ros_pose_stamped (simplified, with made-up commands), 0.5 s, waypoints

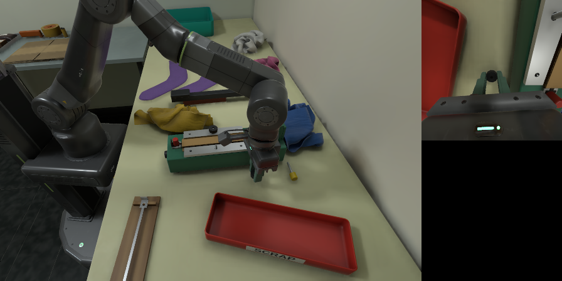R 662 -153 34, 0 1 -100, -29 96 1, 23. Base. Camera 597 -527 529, -10 70 -71, 99 10 -4
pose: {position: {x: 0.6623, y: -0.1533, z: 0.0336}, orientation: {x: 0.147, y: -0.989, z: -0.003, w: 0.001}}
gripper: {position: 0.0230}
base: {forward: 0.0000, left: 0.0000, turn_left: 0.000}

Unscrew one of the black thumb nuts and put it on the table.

pose: {position: {x: 0.6619, y: -0.1531, z: 0.0149}, orientation: {x: 0.147, y: -0.989, z: 0.001, w: 0.003}}
gripper: {position: 0.0000}
